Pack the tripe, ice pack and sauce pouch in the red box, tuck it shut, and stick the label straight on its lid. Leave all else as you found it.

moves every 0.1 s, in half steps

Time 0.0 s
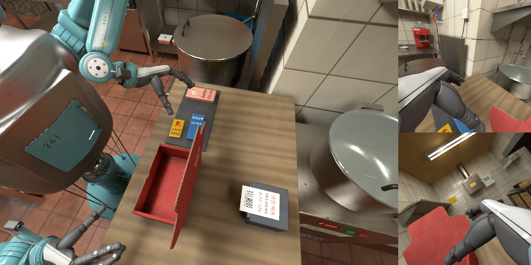C559 R446618256576508564563468429096t515488623i521606624m504606625e325641235 L486599341563570468451504413096t515512623i521394624m504394625e455531393

hold
R500494500 L500494500
R498480501e499488507 L498480501e506496508
R498464501e500474513 L498464501e510488511
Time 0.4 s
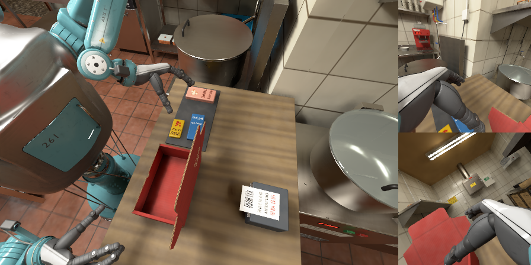C559 R446615256576507564563468429096t515488623i521606624m504606625e326640235 L486596341563570468451504413096t515512623i521394624m504394625e456531393

R498452501499500498500e501466513 L498452501499500498500e508478512
R498446501e504466509 L498446501e502474514
R500452500e503466507 L500452500e501474513
R500456500e503466507 L500458500e500474509
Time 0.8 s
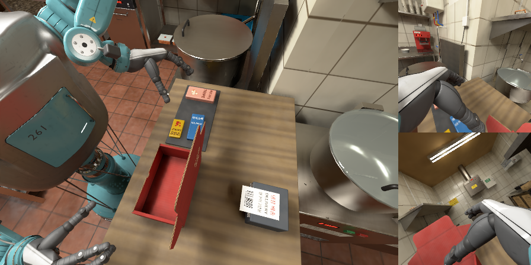C559 R446604257576507564563468429096t515488623i521606624m504606625e326633238 L486585342564570468451504413096t515512623i521394624m504394625e456525396

R502462499e502466508 L500462500e501474506
R502460499e502466508 L502458499e501474506
R500462500e502464508 L502460499e503476507
R500468500e500466509 L502468499e506480504
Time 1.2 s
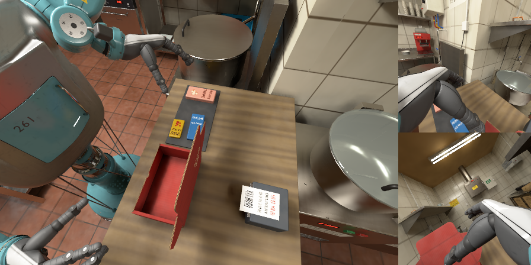C559 R446595257576507564563468429096t515488623i521606624m504606625e326625239 L486577341564570468451504413096t515512623i521394624m504394625e457520398

R502480499501500502500e498470510 L502482499e510490502
R502494499e500486509 L502496499501500502500e510502502
hold
hold
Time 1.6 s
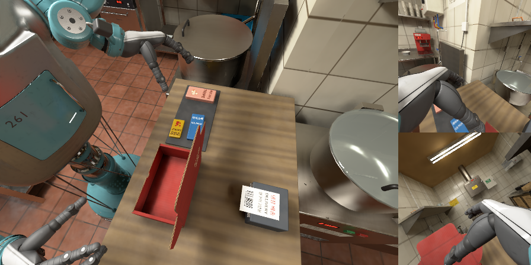C559 R447594256576508564563468429096t515488623i521606624m504606625e326622241 L486576341563571468451504413096t515512623i521394624m504394625e458519398

hold
hold
B500500501
B502498510
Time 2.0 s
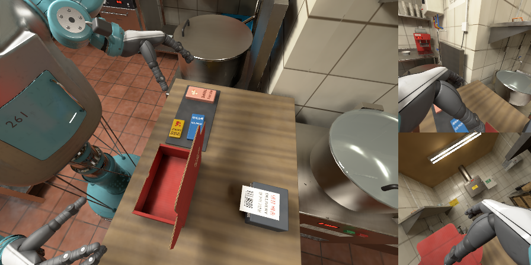C559 R447594257576507565563468429096t515488623i521606624m504606625e326622241 L486576342563570468452504413096t515512623i521394624m504394625e458519398

B506495526
B509492540
B510492544
B509493537
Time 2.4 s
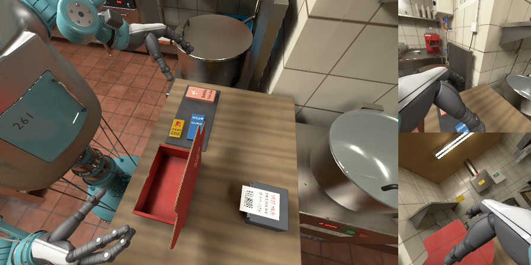C559 R458594263568507573571468437096t515488623i521606624m504606625e339622234 L487576352567570476462504408096t515512623i521394624m504394625e453519404

B505496520
hold
hold
hold
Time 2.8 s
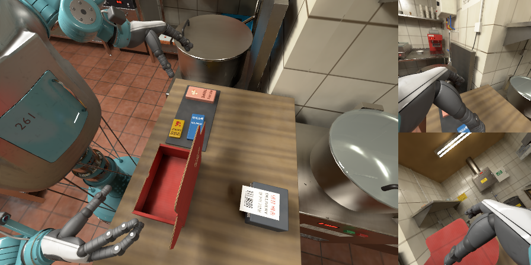C559 R460594264566507575572468439096t515488623i521606624m504606625e343622231 L487576354567570477464504407096t515512623i521394624m504394625e452519406

hold
L513514514493490494500t500499500i500501500m500501500e500500500
L524528533485480487500t500496501i500505501m500505500e499500503
L537544551478468482500i500505501e502504495
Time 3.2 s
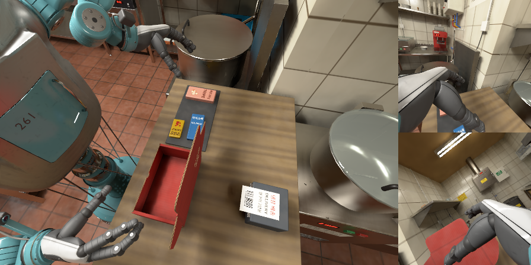C559 R460594264566507574572468439096t515488623i521606624m504606625e343622232 L491579358573565479473499404096t515510624i521398625m504397625e452519406

L544556561474458477500t500495501i500505501m500505500e514522498
L545564563473450475500t500494501m500500501
L543566564474448477500t500489502i500506501m500501500
L539564559474446481500t500498500i500501500m500501500
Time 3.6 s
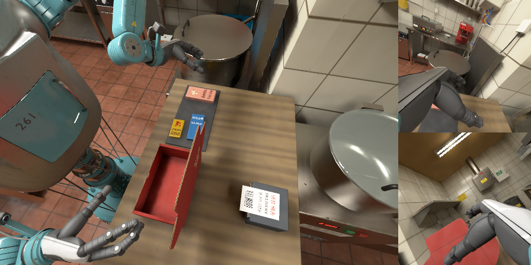C559 R460594264566508574572468439096t515488623i521606624m504606625e343622232 L501592372588548497507481402086t515502625i521403626m504399626e456527406

L533562555475446485500t500495501i500503501m500504500
L526562552476444487500t500505499i500497499m500501500
L523560549475444489500
L520558543472444493500
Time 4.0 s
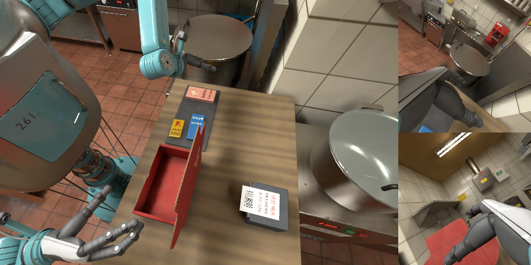C559 R460594264566508574572468439096t515488623i521606624m504606625e343622232 L507605384587543525543462418088t515504625i521401625m504401626e461539406

L516554539471446496500i500499500
L512552534472446497500
L509548533471446500500
L507546530470448501500
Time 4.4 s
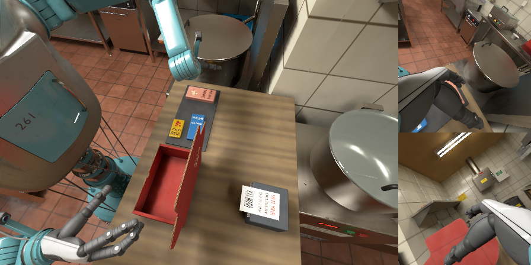C559 R460594264566507574572468439096t515488623i521606624m504606625e343622232 L509616393572550548569447451090t515505624i521401625m504401626e462549408

L504544527468450502500
L500540524466450503500
L499538522464450504500
L500536518464450504500
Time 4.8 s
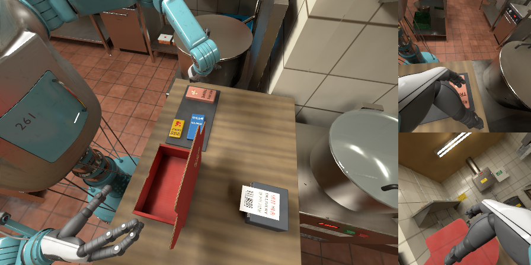C559 R460594264566507574572468439096t515488623i521606624m504606625e343622232 L508626398550565557581442495090t515505624i521401626m504401626e461555412

L497534517462452504500
L494530516461454503500
L493528514460454503500
L492526511459454502500
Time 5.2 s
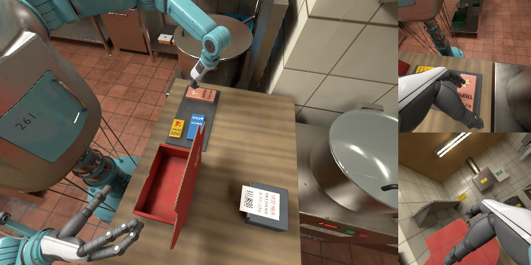C559 R460594264566507574572468439096t515488623i521606624m504606625e343622232 L506633401529582550577449539090t515505624i521401626m504401626e459560419

L490524507458456500500
L489520505455458499500
L486518504454460497500e462512555
L486514502453462493500e455510561
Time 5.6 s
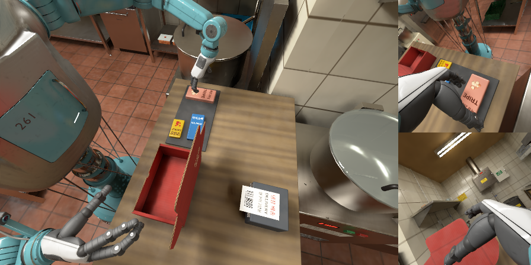C559 R460594264566507574572468439096t515488623i521606624m504606625e343622232 L503637401518594528558467574090t515505624i521401626m504401626e452564430

L486510498451464490500
L485506496450466483500
L488500497452468478500
L490494498459472473500
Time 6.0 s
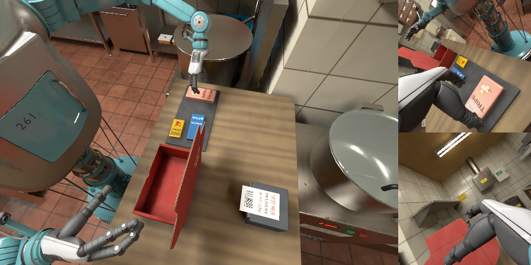C559 R460594264566507575572468439096t515488623i521606624m504606625e343622232 L501638399527596499534491594090t515505624i521401626m504401626e440567444

L495494498465476472500
L499506498476482478500
L501520502488490488500
L500518500
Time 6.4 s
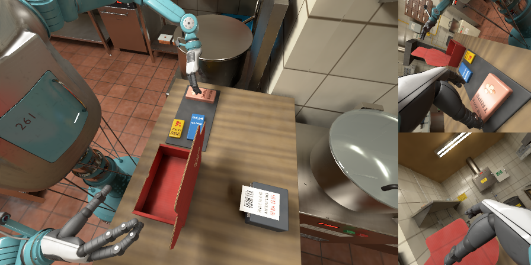C559 R460594264566507574572468439096t515488623i521606624m504606625e343622232 L501640399540591489523501597090t515505624i521401626m504401626e430568450

L500506500499500498500
hold
hold
hold
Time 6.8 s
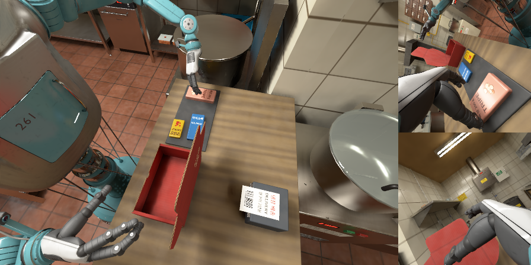C559 R460594264566507574572468439096t515488623i521606624m504606625e343622232 L501640398540591489523501597090t515505624i521401626m504401626e430568450

L502518499
L502534499500502500500
L503544501
L503546501
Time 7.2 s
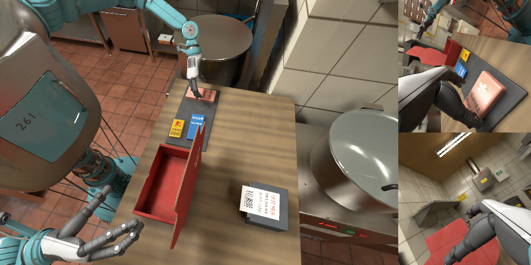C559 R460594264566507574572468439096t515488623i521606624m504606625e343622232 L501647399540591489524501597090t515505624i521401626m504401626e432570449

L500542500
L498534501
L500526500e509506491
L500520500
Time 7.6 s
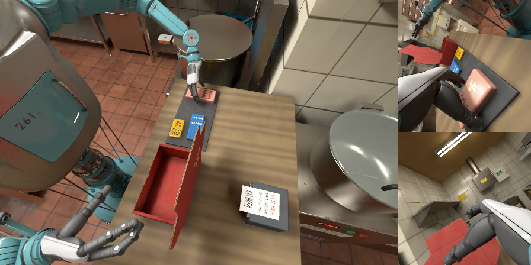C559 R460594264566507574572468439096t515488623i521606624m504606625e343622232 L501654398540591489524501597090t515505624i521401626m504401626e434573447

hold
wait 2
L500500500t500497500i500502500m500502500
Lt500495500i500505500m500504500
Lm500504500
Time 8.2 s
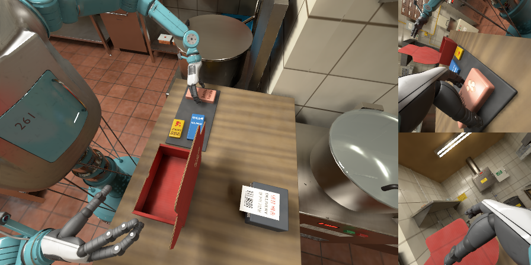C559 R460594264566507574572468439096t515488623i521606624m504606625e343621232 L501655399540591489524501597085t515503625i521403626m504402626e434574446

Lt500496500i500504500m500505500
Lt500495500i500504500m500505500
Li500504500m500505500
Lt500496500i500504500m500505500
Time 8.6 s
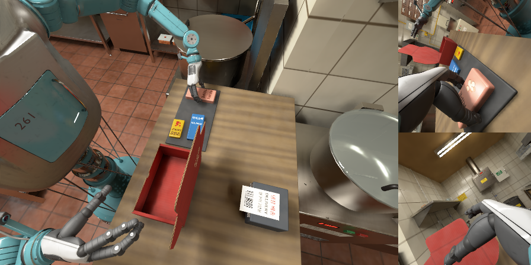C559 R460594264566507574572468439096t515488623i521606624m504606625e343621232 L501655399540591489524501597074t515497625i521409626m504408625e434574446

Lt500496500i500504500m500505500
Lt500496500i500504500m500505500
Lt500496500i500504500m500505500
Lt500499500i501500500m500500499
Lt500495500i500502500m500501499
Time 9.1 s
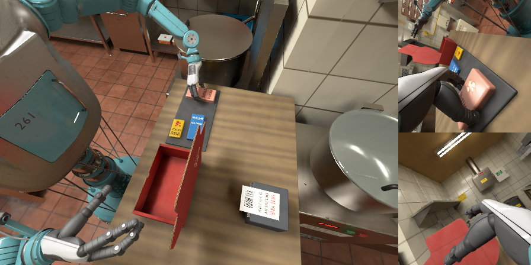C559 R460594264566507574572468439096t515488623i521606624m504606625e343621232 L501655399540591489524501597068t516495624i521412625m504412625e434574446

Lt500491500i500504500m500502499
Lt500489500i499506500m500504500
hold
L500496500t500489500i500508500m500505500
L500488500
L502472499
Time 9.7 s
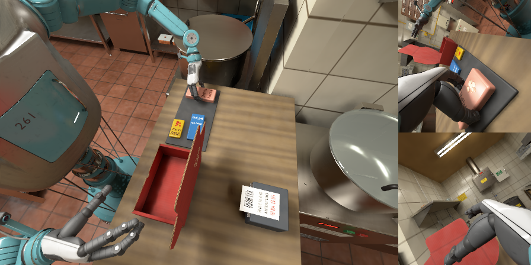C559 R460594264566507574572468439096t515488623i521606624m504606625e343621232 L501653399540591489524501597066t515493625i521413625m504413625e434573447

L499452498
L499420498
L498396490
L486398460
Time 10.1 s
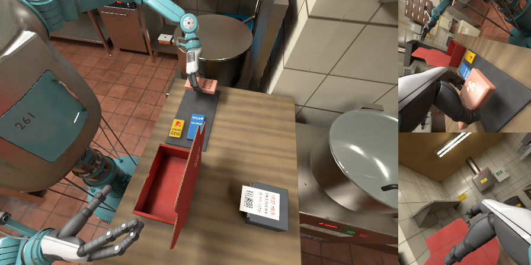C559 R460594264566507574572468439096t515488623i521606624m504606625e343621232 L501636397540591489524501597066t515494625i521413625m504413625e430567450

L474418426
L464450395
L459476378e525490486
L455492371
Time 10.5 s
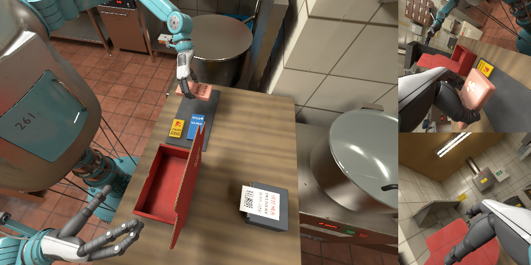C559 R460594264566507574572468439096t515488623i521606624m504606625e343622232 L493627374540591490524501597066t515494625i521413625m504413625e431564450

L454496369
L453498370
L455498371
L459498374e569502430
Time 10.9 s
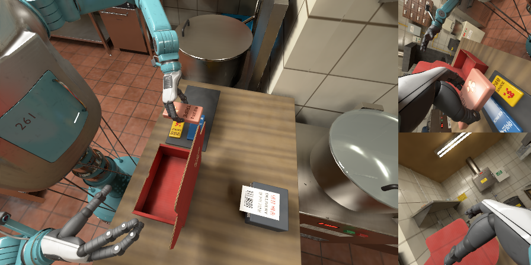C559 R460594264566507574572468439096t515488623i521606624m504606625e343622232 L483627347540591489524501597066t515494625i521413625m504413625e443565440

L463498374e568506420
L466500375e564516410
L468502376e558524402
L472504378e550526395
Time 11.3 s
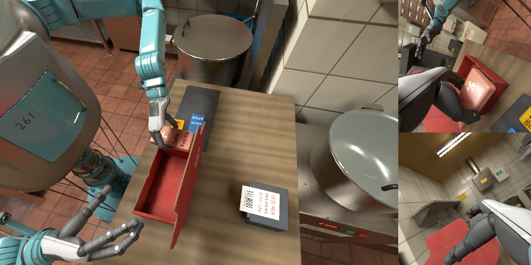C559 R460594264566508574572468439096t515488623i521606624m504606625e343622232 L476627320540591489524501597066t515494625i521413625m504413625e457568421

L475504381e540524393
L476504388e531522395
L479502399e520518405
L485502425e511514429
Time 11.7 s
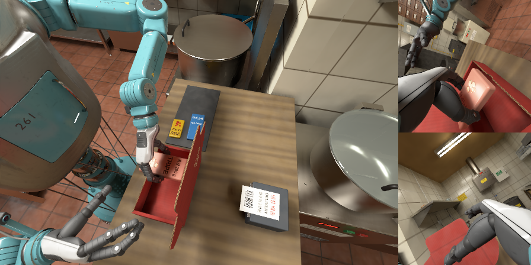C559 R460594264566507574572468439096t515488623i521606624m504606625e343622232 L471628297540591489524501597066t515494625i521413625m504413625e464572398

L491500451e505508454
L494500478
hold
hold
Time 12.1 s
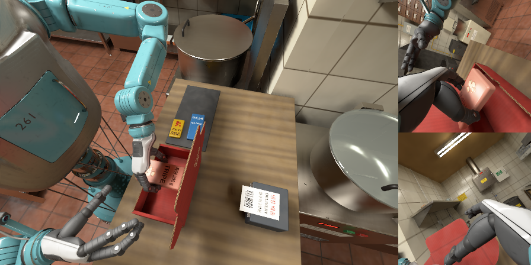C559 R460594264566507574572468439096t515488623i521606624m504606625e343622232 L470628293540591489524501597066t515494625i521413625m504413625e465573392

hold
hold
L514518496
L523538493
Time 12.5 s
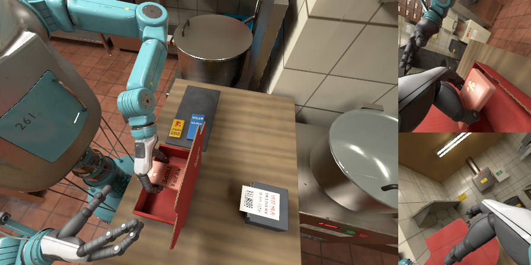C559 R460594264566507574572468439096t515488623i521606624m504606625e343622232 L472631292540591489524501597066t515494625i521413625m504413625e464574392

L523558493
L516570497
L508576498
L502574499
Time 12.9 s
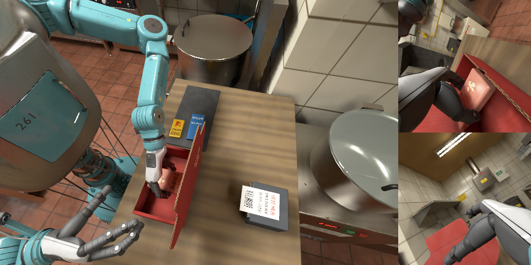C559 R460594264566508574572468439096t515488623i521606624m504606625e343622232 L475646292540591489524501597066t515494625i521413625m504413625e463582389

L500560500
L498542501
L498530501
L500522500
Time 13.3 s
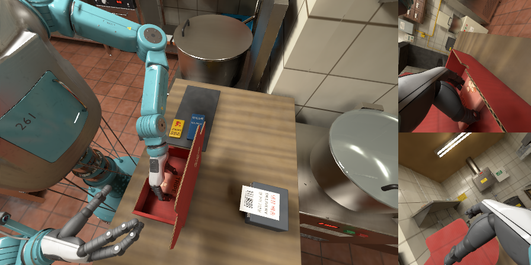C559 R460594264566507574572468439096t515488623i521606624m504606625e343622232 L475655292540591489524501597066t515494625i521413625m504413625e460588388

L500512500
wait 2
Lt501492500i499505500m500503500
Lt500497500i500502500m500501500
Lt500501500i500499500m500499500
L500500500t500501500i500499500m500499500
Lt500502500i500498500m500498500
Lt500502500i500497500m500497500
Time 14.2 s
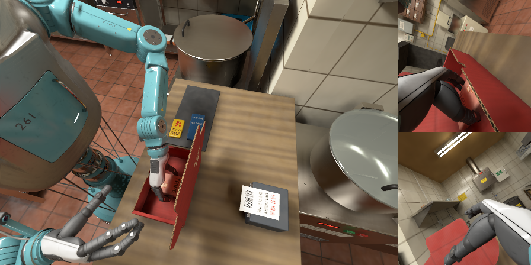C559 R460594264566507574572468439096t515488623i521606624m504606625e343622232 L475656292540591489524501597069t516496624i521412625m504411625e460589388

Lt500503500m500497500
Li500498500
L500496500
L500480500i500499500
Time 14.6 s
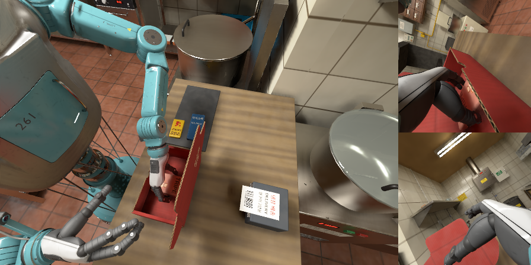C559 R460594264566507574572468439096t515488623i521606624m504606625e343622232 L475656292540591489524501597074t516498625i521409625m504408625e460589388

L498460501t499500500e510472507
L495432503e514458511
L494410507498496501500e516450519
L498406525494484507500
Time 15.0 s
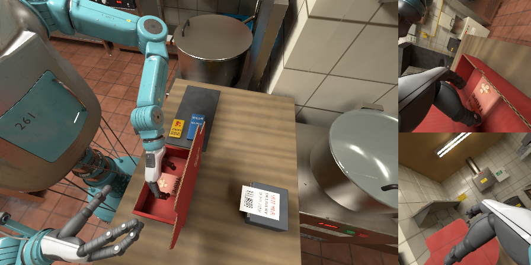C559 R460594264566507574572468439096t515488623i521606624m504606625e343622232 L474642292540591489523502597075t515498625i521408625m504408625e463581390

L504418547490470516500
L510448564486458522500
L514476573483450525500
L518492576481448526500
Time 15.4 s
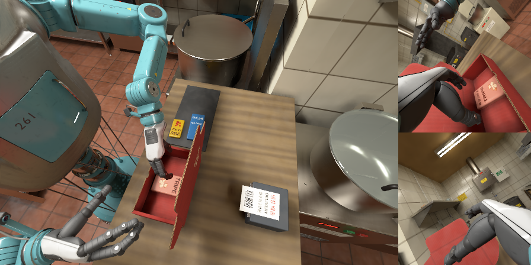C559 R460594264566507575572468439096t515488623i521606624m504606625e343622231 L476630305529595490493513599075t515498625i521408625m504408625e460580405

L518498576481448525500
L519500575482448524500
L519502575483448525500
L522504576483448525500
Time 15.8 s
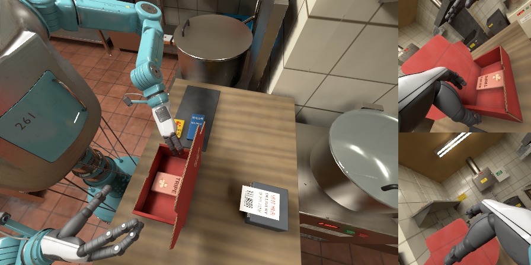C559 R460594264566507575572468439096t515488623i521606624m504606625e343622231 L479630321516598485454520586075t515498625i521408625m504408625e452585421

L526506574481448526500e461502558
L529512572481448526500e463498553
L534516572483448525500
L538520573482448524500
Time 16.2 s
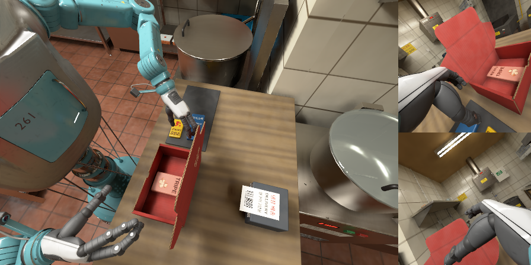C559 R460594264566507575572468439096t515488623i521606624m504606625e343622231 L485632336504597476422518559075t515498625i521408625m504408625e444586433

L542524571482450524500
L544530566482452524500
L545532558486456522500
L536526543490466516500
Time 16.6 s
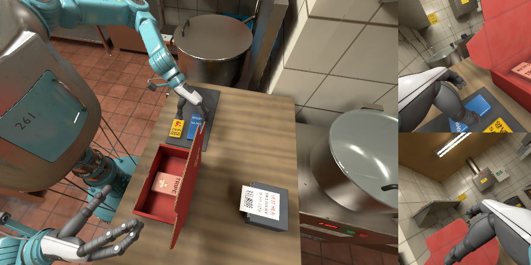C559 R460594264566507574572468439096t515488623i521606624m504606625e343622232 L494638350498594465404508526075t515498625i521408625m504408625e438586438

L524516528493478510500
L511510515495490504500
hold
hold
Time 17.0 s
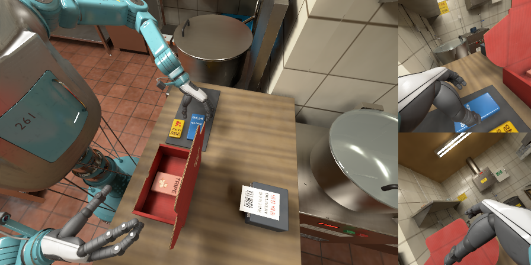C559 R460594264566507574572468439096t515488623i521606624m504606625e343622232 L497640353498592461401504516075t515498625i521408625m504408625e437587439

hold
L499516498t500499500i500501500m500501500
L499534498t500494500i500504500m500502500
L500546500t500499500i500501500m500501500
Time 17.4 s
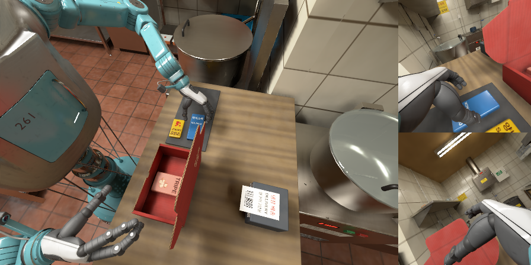C559 R460594264566507574572468439096t515488623i521606624m504606625e343622232 L497645353498592461401504517071t515496625i521410625m504409625e437589438

L500548500500498500500t500495500i500503500m500502500
L500544500t500502500i500499500m499500500
L500534500m500499500e503510492
L500524500m500499500
